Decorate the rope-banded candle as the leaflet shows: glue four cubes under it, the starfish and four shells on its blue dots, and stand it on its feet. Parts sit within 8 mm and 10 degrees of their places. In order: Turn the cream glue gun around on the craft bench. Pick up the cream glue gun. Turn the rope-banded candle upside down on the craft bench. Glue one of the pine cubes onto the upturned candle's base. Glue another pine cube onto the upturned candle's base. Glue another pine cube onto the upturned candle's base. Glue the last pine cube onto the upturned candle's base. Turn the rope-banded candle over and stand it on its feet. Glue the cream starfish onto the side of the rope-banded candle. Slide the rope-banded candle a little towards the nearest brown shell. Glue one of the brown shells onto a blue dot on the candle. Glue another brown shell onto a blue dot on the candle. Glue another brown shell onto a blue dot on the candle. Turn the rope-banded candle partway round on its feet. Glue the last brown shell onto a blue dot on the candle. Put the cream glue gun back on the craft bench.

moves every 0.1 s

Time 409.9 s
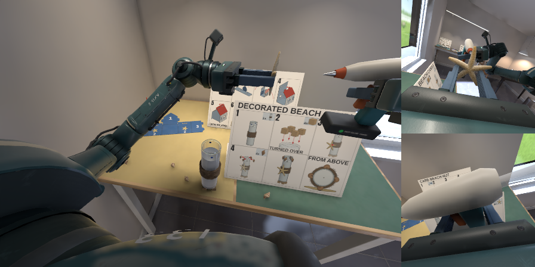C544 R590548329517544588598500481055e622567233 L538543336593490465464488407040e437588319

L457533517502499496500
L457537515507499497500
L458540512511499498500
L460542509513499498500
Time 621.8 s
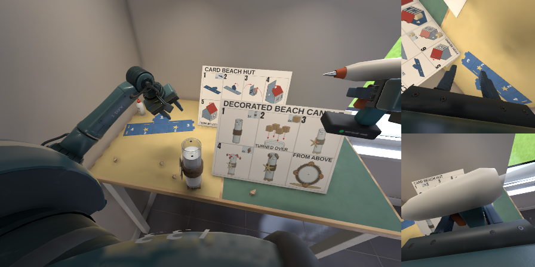C544 R590548329517544588598500481055e621566234 L473600382533584543416547472050e409585309

hold
hold
hold
hold
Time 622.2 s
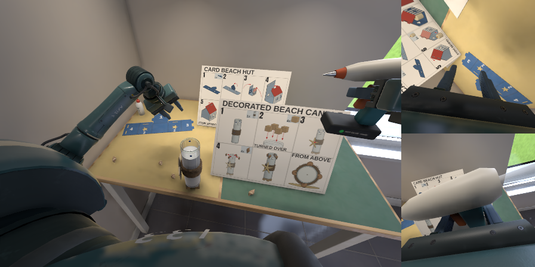C544 R590548329517544588598500481055e622566233 L474600382533584542416547472050e410585308

hold
hold
hold
L494503497500507495500
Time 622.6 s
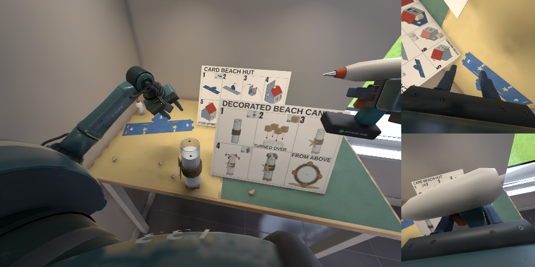C544 R590548329517544588598500481055e622566233 L474600382534584542416547473050e410585308

L488506493500514490500
L480509489499520486500
L476510486497523483500e482504477
L472507481492522483500e488503484
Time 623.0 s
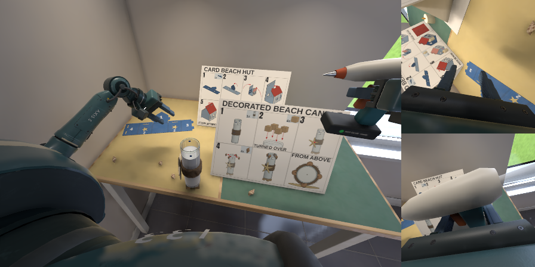C544 R590548329517544588598500481055e622566233 L465604377561575526423564494050e402586300

L472502475486520486500e493498494
L482492470479512492500
L494486467474504499500
L506487465471497506500
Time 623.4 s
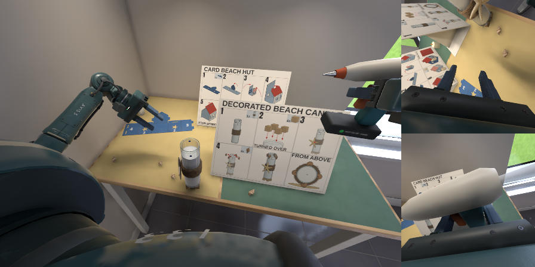C544 R590548329517544588598500481055e622566233 L459601365569572494428567483050e399583299

L514492466472493510500
L519501465473490513500
L520511464475489514500
L518524463477490515500
